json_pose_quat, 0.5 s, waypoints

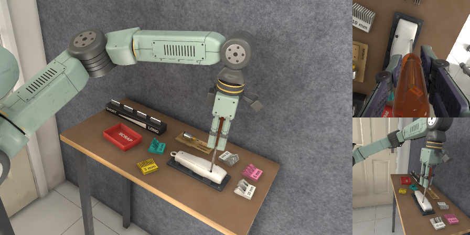R 483 -498 957, 0 1 -100, -100 7 0, 25. Camera -137 -468 1406, 83 12 -55, 20 -98 9
{"arm": {"position": [0.483, -0.498, 0.957], "rotation": [0.006, -0.682, 0.732, 0.003], "gripper": 0.025}}

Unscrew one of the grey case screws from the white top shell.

{"arm": {"position": [0.484, -0.499, 0.950], "rotation": [0.002, -0.979, 0.204, 0.005], "gripper": 0.015}}
